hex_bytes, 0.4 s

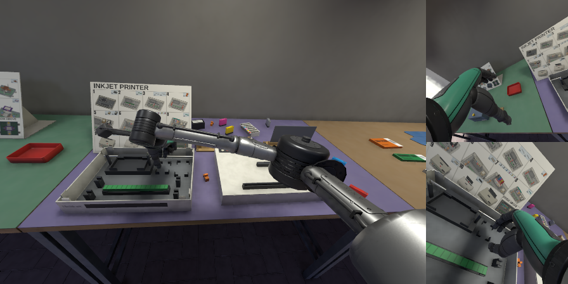R -159 350 399, -4 100 7, -3 -7 100, 35, tips 15 22 125, 23 72 126, 6 72 125, -10 40 66, -21 39 59. L -520 56 204, -12 94 32, 32 34 -88, 96, tips 15 12 123, 21 -106 124, 4 -106 125, -13 -107 122, -28 -104 102. Base. Camera 439, 3 56 83, 100 -6 0

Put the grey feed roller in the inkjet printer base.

4D1B2D81576B7D87CAA0380080080080080080080080080080080080080080080080281884C800800800000800800800800800800800800800800800800800800800800800800
